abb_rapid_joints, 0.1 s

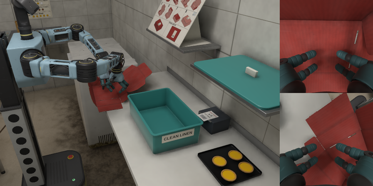R joints 90 38 -98 93 93 -83 -91, 492 -151 915, -6 2 -100, -82 57 6, 40, tips 19 -28 113, 19 28 114, -19 27 113, -19 -28 114. L joints 94 17 -112 91 -86 69 159, 456 27 864, 0 1 -100, 6 100 1, 42, tips 19 29 113, 19 -29 113, -19 -29 113, -19 29 113. Torso joints 697. Base. Camera 209 -1389 1602, 29 83 -48, 94 -34 -1
T_ROB_R: MoveAbsJ [89.7,38.3,-97.8,92.6,92.7,-82.8,-91.4], vmax, fine, tool0;
T_ROB_R: g_MoveTo 39.7;
T_ROB_R: Set_thumb [18.6,-27.9,112.6];
T_ROB_R: Set_index [18.6,28.0,113.8];
T_ROB_R: Set_middle [-18.6,27.2,112.7];
T_ROB_R: Set_ring [-18.6,-28.4,114.1];
T_ROB_L: MoveAbsJ [94.2,16.5,-112.4,90.6,-86.2,69.0,159.1], vmax, fine, tool0;
T_ROB_L: g_MoveTo 42.0;
T_ROB_L: Set_thumb [18.6,29.1,113.2];
T_ROB_L: Set_index [18.6,-29.1,113.2];
T_ROB_L: Set_middle [-18.6,-28.9,113.0];
T_ROB_L: Set_ring [-18.6,29.1,113.2];
Set_torso [696.7];
Set_base [0.0,0.0,0.0];

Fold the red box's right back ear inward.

T_ROB_R: MoveAbsJ [88.9,38.8,-97.2,87.2,93.1,-84.3,-116.4], vmax, fine, tool0;
T_ROB_R: g_MoveTo 40.4;
T_ROB_R: Set_thumb [18.6,-28.8,112.4];
T_ROB_R: Set_index [18.6,28.8,112.9];
T_ROB_R: Set_middle [-18.6,28.8,112.8];
T_ROB_R: Set_ring [-18.6,-28.9,113.0];
T_ROB_L: MoveAbsJ [92.5,15.9,-113.4,89.6,-87.7,67.3,159.3], vmax, fine, tool0;
T_ROB_L: g_MoveTo 41.9;
T_ROB_L: Set_thumb [18.6,29.1,113.3];
T_ROB_L: Set_index [18.6,-28.5,112.9];
T_ROB_L: Set_middle [-18.6,-28.2,113.0];
T_ROB_L: Set_ring [-18.6,28.9,112.8];
